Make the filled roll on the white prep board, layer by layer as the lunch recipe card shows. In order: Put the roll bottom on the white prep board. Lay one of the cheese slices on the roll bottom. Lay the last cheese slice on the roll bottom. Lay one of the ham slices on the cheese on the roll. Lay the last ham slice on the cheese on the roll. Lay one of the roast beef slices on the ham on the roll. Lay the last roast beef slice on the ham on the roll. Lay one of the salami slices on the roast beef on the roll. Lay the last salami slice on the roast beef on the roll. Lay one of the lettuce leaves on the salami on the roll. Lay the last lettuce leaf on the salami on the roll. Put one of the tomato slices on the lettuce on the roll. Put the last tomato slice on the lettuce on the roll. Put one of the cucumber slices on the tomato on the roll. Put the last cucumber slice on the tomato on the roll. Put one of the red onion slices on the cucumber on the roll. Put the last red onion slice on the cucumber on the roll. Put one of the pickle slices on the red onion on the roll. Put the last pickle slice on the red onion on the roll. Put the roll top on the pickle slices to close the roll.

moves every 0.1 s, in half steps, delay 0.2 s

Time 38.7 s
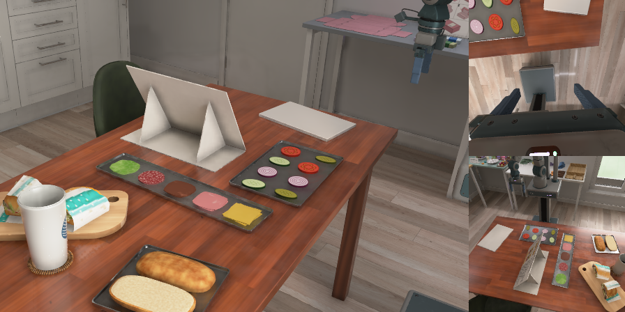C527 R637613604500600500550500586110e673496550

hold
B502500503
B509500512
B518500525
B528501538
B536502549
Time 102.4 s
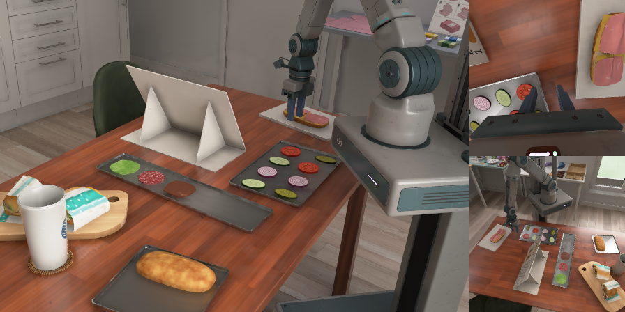C527 R556660630500600500564500577039e573522600

R472506393
R470506395498496499500
R465506398498496499500
R461506399500496500497
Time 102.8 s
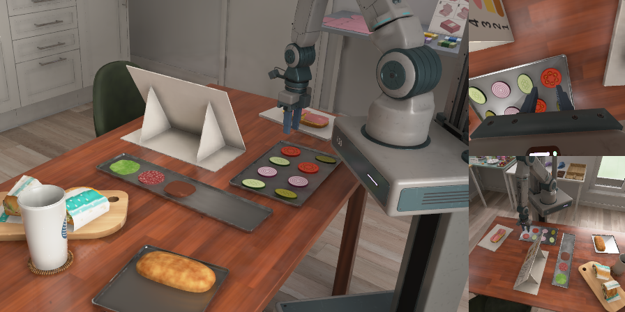C527 R550662607500600500562500578036e565519590

R456506399500496500500
R452508400
R444510407498496499500
R439510411
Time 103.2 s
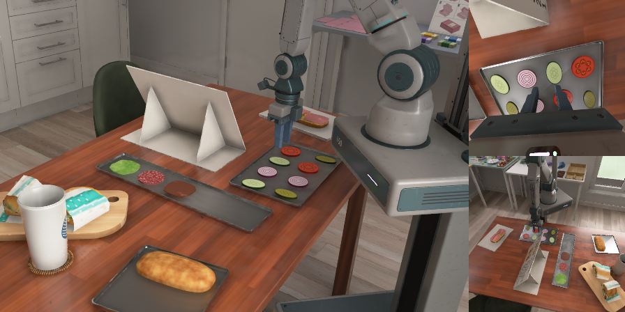C527 R542663589500600501560500580033e554518577

R431508416500496500500
R424510420500496500500
R418512428500496500500
R411512439
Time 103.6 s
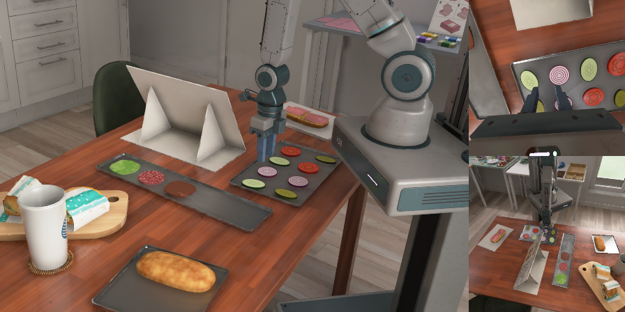C527 R527665567500600500558500582033e543520562

R406512448500496500500
R400512457
R397512466498496501500
R395512476498496501500
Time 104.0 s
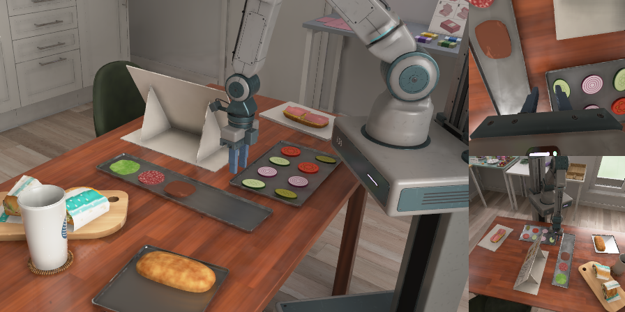C527 R508667555501600501556499583033e535525546

R394514486
R392516492500498500500
R396516501
R405514506
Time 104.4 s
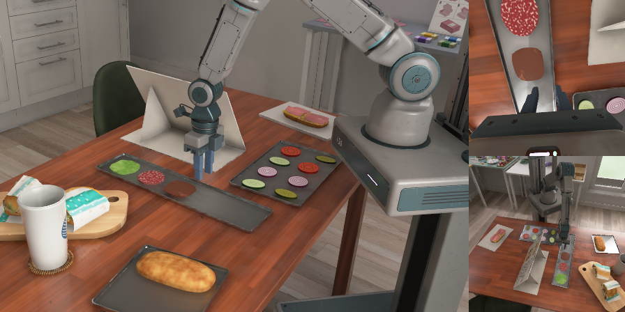C527 R485670551501600500554500584033e527534539

R436518506
R466522503
R487516503
R496508501
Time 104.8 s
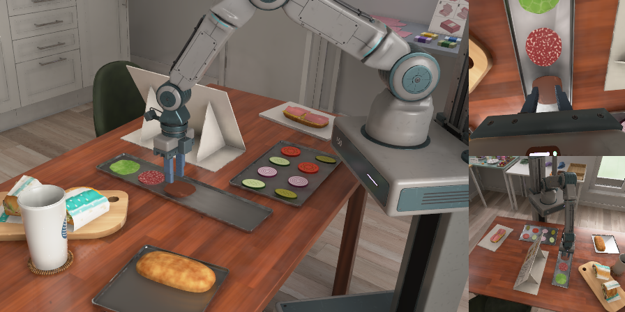C527 R468674551501600500554500584033e520545538

hold
hold
R499500502
hold
R500502500
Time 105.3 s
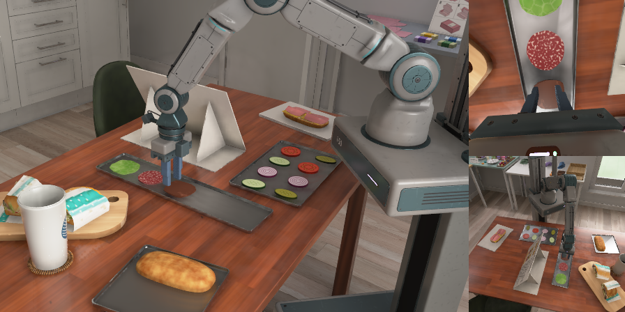C527 R467676552501600500554500584033e519547538

R501512502500498500500
R501520502502496501500
R501520504
R500512500
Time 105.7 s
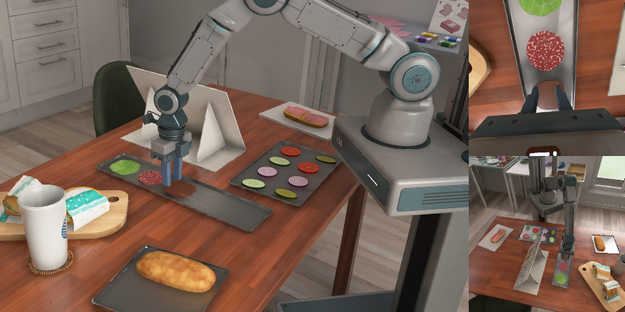C527 R467676552500600500553500585033e518548539

R500506500
R500504500500500500497
hold
hold
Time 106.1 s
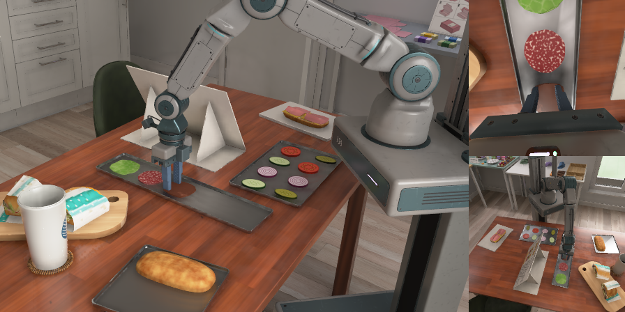C527 R467679552500600501552499585033e518550538

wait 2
R502504501500500500495
hold
R502504501500500500495
hold
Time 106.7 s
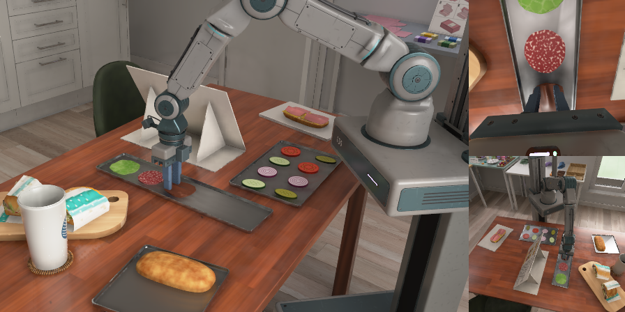C527 R467679552500600501552499585026e518550539

R500504500500500500495
hold
R500504500498500499495
hold
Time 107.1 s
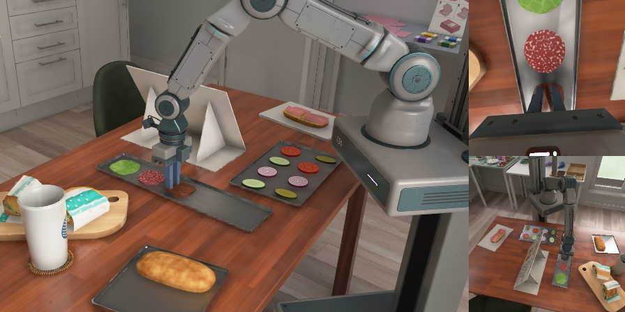C527 R467679552500600501552500585017e518550539

R502504501500500500496
hold
R501504498500500500497
hold
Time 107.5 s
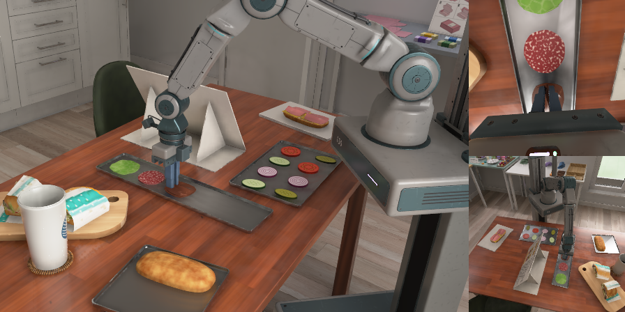C527 R467679552500600500552500585008e518550539

hold
hold
R500504500501500498497
hold
R500504500500500500500
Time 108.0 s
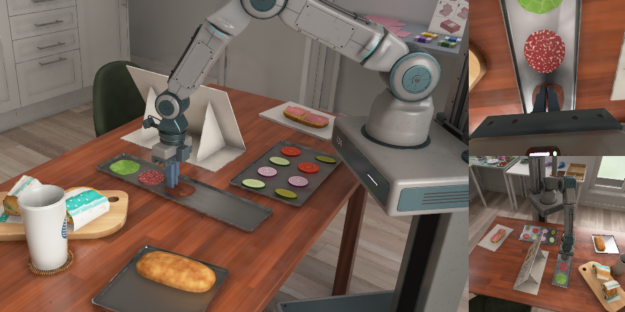C527 R467679552500600500552500585003e518550539

R500504500500500500505
hold
hold
hold
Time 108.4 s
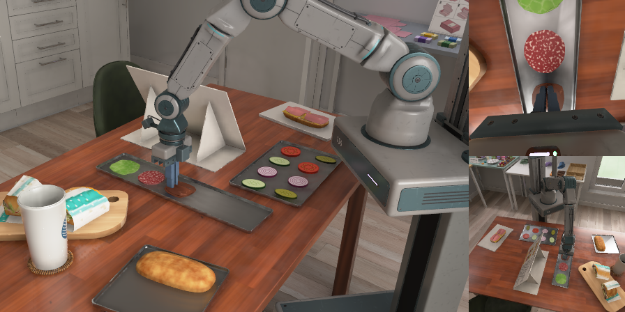C527 R467679552500600500552499585003e518550539

R500484500
R504462499
R525440498
R552432499
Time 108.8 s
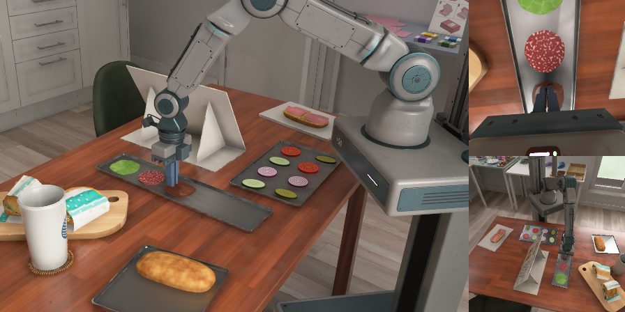C527 R467678552501600501552499585003e518549539

R580446503
R600468506500502500500
R608484514500504500500
R609486525501504498500
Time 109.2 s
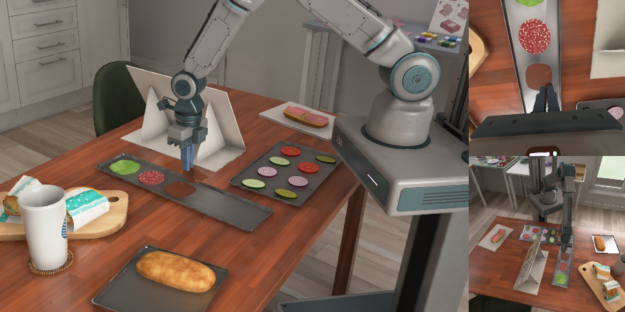C527 R480665552500600501552500585003e526535538

R606488538499504498500
R602488546498504499500
R597488555500504500500
R593488562501504498500
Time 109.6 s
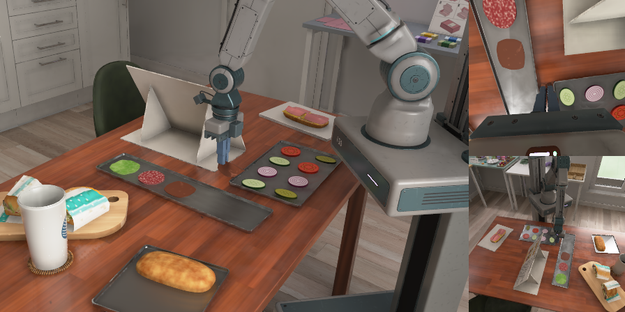C527 R500663557500600500554500584003e535525544

R587490571501504498500
R581490577500504500500
R576490580500504500500
R573492584500506500500
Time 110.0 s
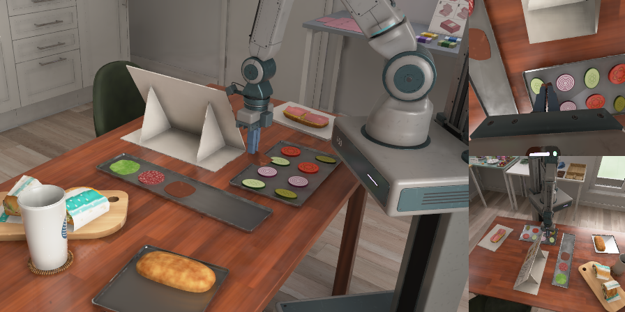C527 R522660572500600500557500582003e544518557

R570492589
R567492592501504498500
R562494593501504498500
R557494596500504500500
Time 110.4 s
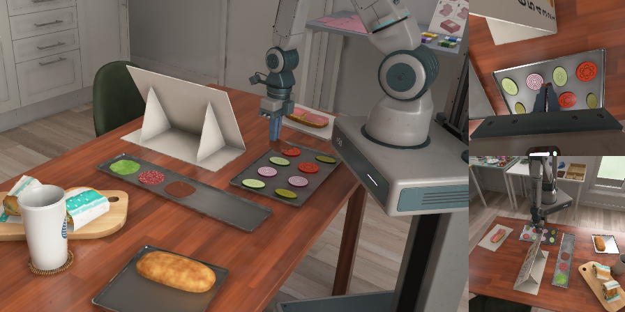C527 R538658590500600500560500580003e554515572

R555496597500504500500
R552496601500506500500
R548496600
R548496602502504501500
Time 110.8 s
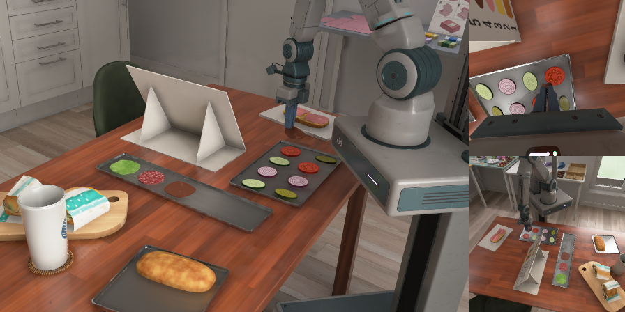C527 R549657608500600500562500579003e565516585

R545498603502504501500
R543500604500504500500
R539500603500504500500
R538502605502504501500
